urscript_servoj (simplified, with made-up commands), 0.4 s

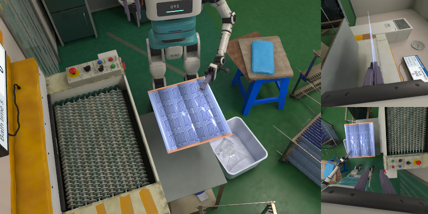R joints 166 22 -137 66 -28 113 -150, 382 -224 1386, 2 3 -100, -3 -100 -3, 39. L joints -20 28 -22 94 -10 27 -64, 427 130 810, 81 -59 -1, 1 0 100, 1. Torso joints 397. Camera 1590 -163 2361, -56 1 -83, 10 99 -6
right: servoj([2.8888, 0.3860, -2.3984, 1.1464, -0.4879, 1.9788, -2.6253])
right: rq_move(178)
left: servoj([-0.3464, 0.4973, -0.3850, 1.6481, -0.1710, 0.4725, -1.1234])
left: rq_move(252)
set_torso([0.397])

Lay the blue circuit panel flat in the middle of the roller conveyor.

right: servoj([2.8448, 0.5692, -2.2179, 1.3061, -0.6034, 1.7780, -2.3322])
left: servoj([-0.2905, 0.6513, -0.3863, 1.8969, -0.0341, 0.2684, -1.0695])
left: rq_move(255)
